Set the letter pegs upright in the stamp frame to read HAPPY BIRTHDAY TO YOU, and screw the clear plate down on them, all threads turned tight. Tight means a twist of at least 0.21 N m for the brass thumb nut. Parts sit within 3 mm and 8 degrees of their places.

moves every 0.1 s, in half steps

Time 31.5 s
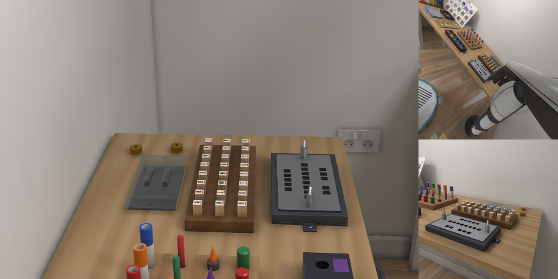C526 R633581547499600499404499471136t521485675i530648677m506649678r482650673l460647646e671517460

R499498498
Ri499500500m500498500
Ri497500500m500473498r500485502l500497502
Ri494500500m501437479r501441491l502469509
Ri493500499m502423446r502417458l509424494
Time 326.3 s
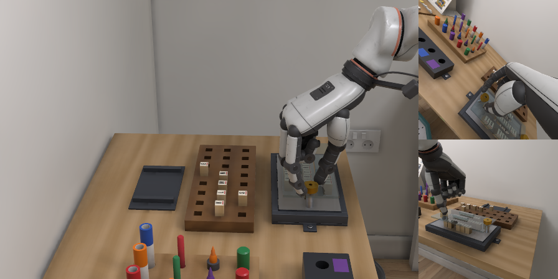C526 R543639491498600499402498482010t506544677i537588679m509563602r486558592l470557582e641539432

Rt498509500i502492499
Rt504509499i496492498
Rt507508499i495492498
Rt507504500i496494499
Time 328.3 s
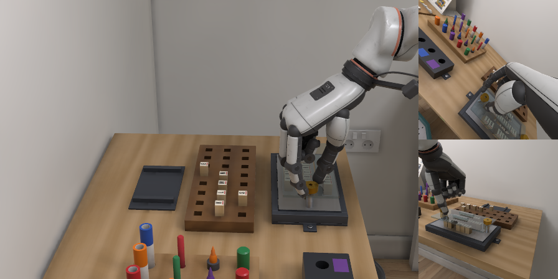C526 R543639491498600499402498482006t502547677i541585679m509563602r486558592l470557582e641539432

Rt502509500i498492499
Rt507509499i495491498
Rt507505499i495493498
Rt507503499i496495498
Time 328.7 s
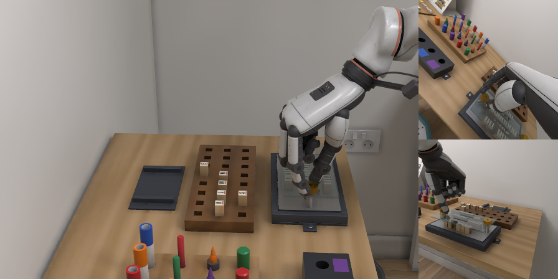C526 R543639491498600499402498482000t505553676i538582679m509563602r486558592l470557582e641539432

Rt507502500i495495498
Rt508502500i494496498
Rt510502499i493496498
Rt511502499i492496498
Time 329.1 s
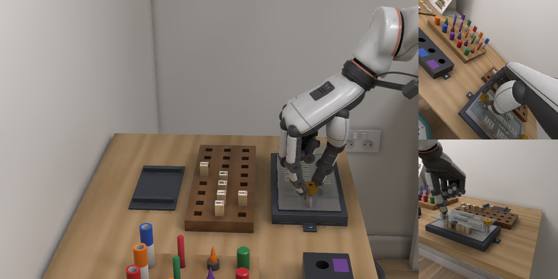C526 R543639491498600499402498482004t509549677i533586679m509563602r486558592l470557582e641539432

Rt511503498i492495497
Rt510505498i493494497
Rt509506498i495493498
Rt505499500i497500500
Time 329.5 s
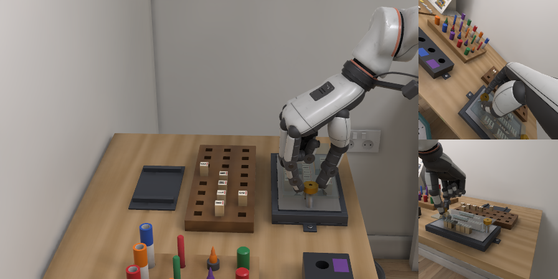C526 R543640491498600499402498482010t518545677i523589679m509563602r486558592l470557582e641539432

Rt503496500i499503500
Rt502495500i500504500
Rt497497500i503503500
Rt490500500i510500500
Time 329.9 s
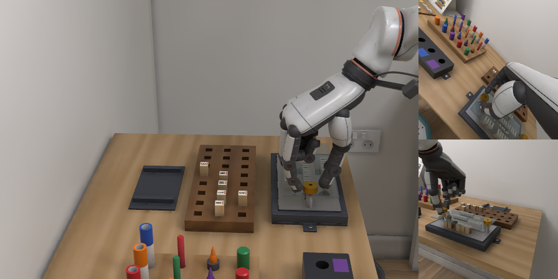C526 R543639491498600499402498482016t519540677i524592679m510563602r486558592l470557582e641539432

Rt483506500i515495500
Rt483509500i515492500
Rt491509500i509492500
Rt500509499i501492499
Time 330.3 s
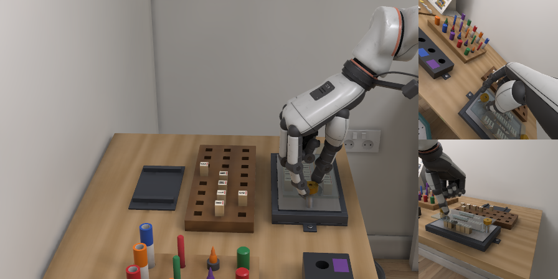C526 R543639491498600499402498482003t502549677i541584679m509563602r486558592l470557582e641539432

Rt506509499i496491498
Rt507508499i495492498
Rt506503500i496495499
Rt506502500i495496498
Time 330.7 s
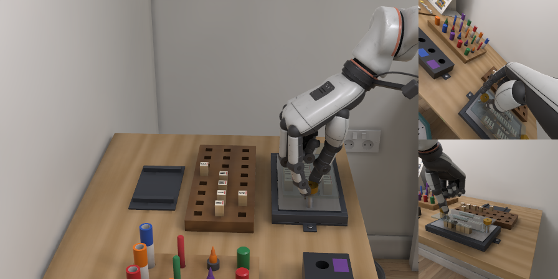C526 R543639491498600499402498482000t505553677i538582679m509563602r486558592l470557582e641539432

Rt508501500i494496498
Rt509501499i493496498
Rt511502499i493496498
Rt511503499i492496498
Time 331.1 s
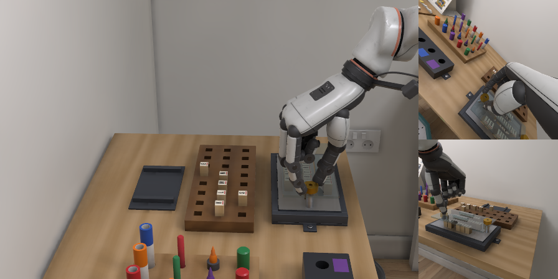C526 R543639491498600499402498482006t512547677i530587679m509563602r486558592l470557582e641539432

Rt511504498i493495497
Rt510506498i494494498
Rt508507498
Rt504498500i498502500
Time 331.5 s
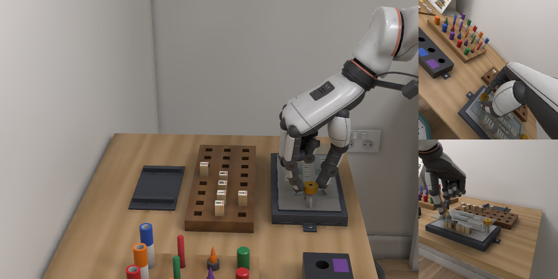C526 R543639491498600499402498482010t520545677i522589679m509563602r486558592l470557582e641539432

Rt502495500i499504500
Rt500495500i501504500
Rt493498500i507502500
Rt486503500i514497500
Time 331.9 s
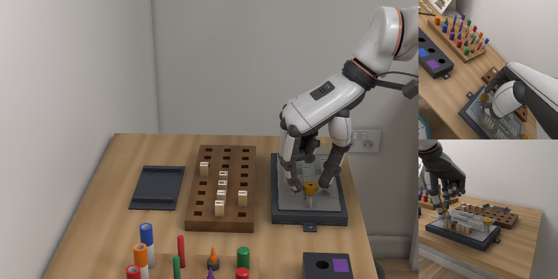C526 R543639491498600499402498482016t517540677i527592679m509563602r486558592l470557582e641539432

Rt482508500i516493500
Rt487510500i511491500
Rt496509499i504492499
Rt504509499i498492498
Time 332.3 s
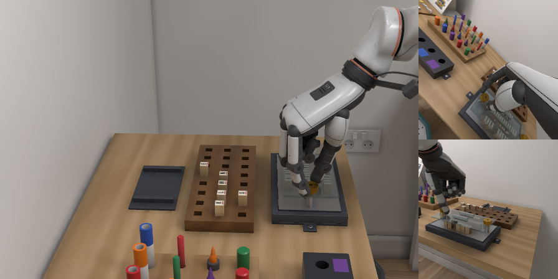C526 R543639491498600499402498482000t502551677i540582678m509563602r486558592l470557582e641539432

Rt507508499i495492498
Rt506504500i495494499
Rt506502500i496495499
Rt507501500i495496498
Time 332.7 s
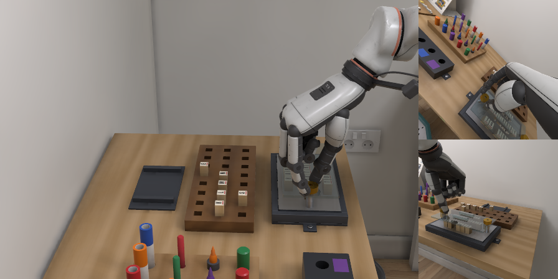C526 R543639491498600499402498482000t506552677i537582679m509563602r486558592l470557582e641539432

Rt509501499i494496498
Rt510501499i493497498
Rt511502499i492496498
Rt512504499i493495498
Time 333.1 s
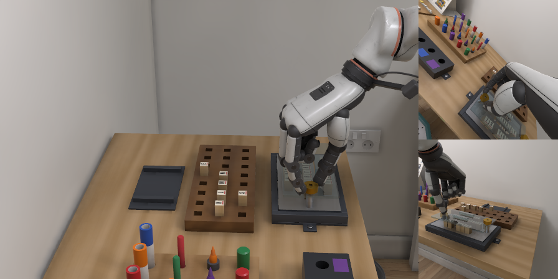C526 R543639491498600499402498482007t511547677i530587679m509563602r486558592l470557582e641539432

Rt511505499i493494498
Rt509506498
Rt505498500i497501500
Rt503496500i499504500
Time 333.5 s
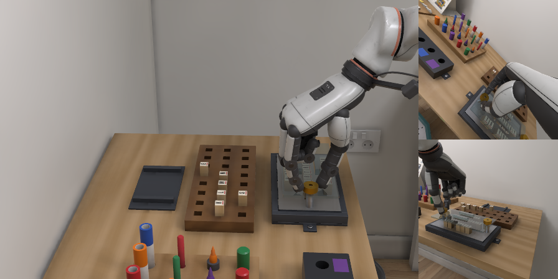C526 R543639491498600499402498482010t520544677i522589679m509563602r486558592l470557582e641539432

Rt501495500i500504500
Rt496497499i505503499
Rt488501500i511499500
Rt483506500i516494500
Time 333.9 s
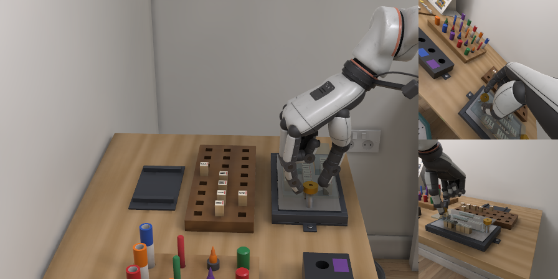C526 R543639491498600499402498482016t516540677i528592679m509563602r486558592l470557582e641539432

Rt484509500i514491500
Rt493509499i507492499
Rt501509500i499492499
Rt506509500i495492499
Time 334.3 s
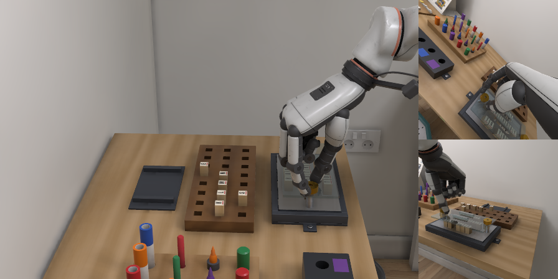C526 R543639491498600499402498482000t503552677i540582678m509563602r486558592l470557582e641539432

Rt507506500
Rt506503500i496495499
Rt507502499i496496498
Rt508501499i494496498
